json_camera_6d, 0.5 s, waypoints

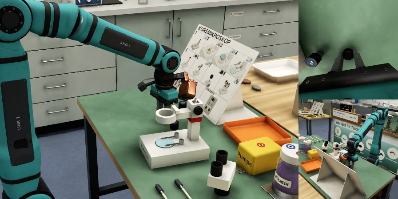R 51 64 1416, -2 90 43, -54 -37 76, 31. Camera 685, 1 -90 -43
{"arm": {"position": [0.051, 0.064, 1.416], "rotation": [-0.843, 0.217, -0.492, -0.537, -0.368, 0.759], "gripper": 0.031}}

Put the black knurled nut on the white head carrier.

{"arm": {"position": [0.083, -0.005, 1.310], "rotation": [-0.670, 0.309, -0.675, -0.742, -0.299, 0.599], "gripper": 0.000}}
